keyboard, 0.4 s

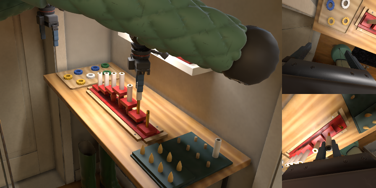R 21 514 1031, 0 100 0, 19 0 -98, 19. L -393 462 1363, 0 100 0, 66 0 -75, 110. Base. Camera 684, 2 47 88, 100 -5 0

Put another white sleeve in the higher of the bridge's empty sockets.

R> f48 x2
